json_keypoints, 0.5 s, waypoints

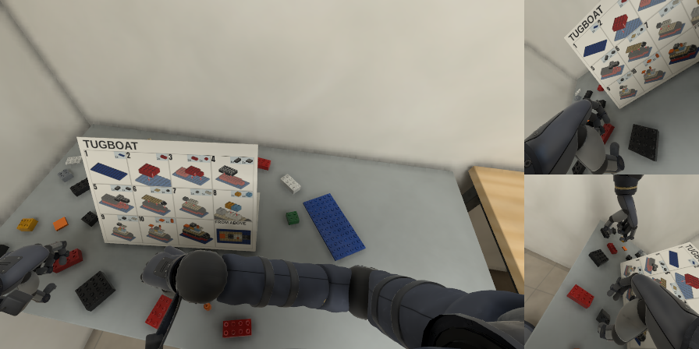R 279 164 99, 2 2 -100, 51 86 3, 49, tips 15 15 124, 24 79 125, 6 79 125, -10 40 66, -22 39 60. L 330 401 111, 0 0 -100, -100 10 0, 22, tips 17 -21 107, 17 -73 107, 6 -44 74, -10 -40 66, -22 -39 59. Base. Camera 124 -10 665, 60 -8 -79, -13 -99 0
{"right": {"points": [276.7, 161.8, 218.7, 261.2, 134.3, 97.9, 296.4, 193.8, 99.6], "thumb": [15.2, 14.5, 124.2], "index": [23.8, 78.8, 125.4], "middle": [6.2, 78.7, 125.3], "ring": [-9.8, 40.1, 65.7], "little": [-21.6, 39.1, 60.0]}, "left": {"points": [330.5, 401.2, 231.2, 309.2, 403.4, 111.3, 351.1, 399.4, 111.1], "thumb": [16.5, -21.1, 106.5], "index": [16.9, -72.8, 107.3], "middle": [6.1, -43.7, 74.4], "ring": [-10.1, -40.3, 65.9], "little": [-21.7, -39.3, 59.5]}, "base": [0.0, 0.0, 0.000]}

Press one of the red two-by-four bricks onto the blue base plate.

{"right": {"points": [250.3, 210.4, 163.5, 233.7, 183.4, 42.7, 269.7, 242.7, 44.4], "thumb": [15.3, 14.7, 124.4], "index": [23.8, 78.0, 125.5], "middle": [6.0, 79.1, 125.3], "ring": [-9.8, 40.2, 66.3], "little": [-21.3, 39.5, 59.6]}, "left": {"points": [329.1, 401.9, 231.8, 308.3, 403.8, 111.8, 350.1, 399.8, 111.8], "thumb": [16.5, -21.1, 106.7], "index": [16.9, -72.9, 107.4], "middle": [6.1, -43.7, 74.7], "ring": [-10.2, -40.7, 65.5], "little": [-21.5, -39.3, 58.6]}, "base": [0.1, 0.0, 0.001]}
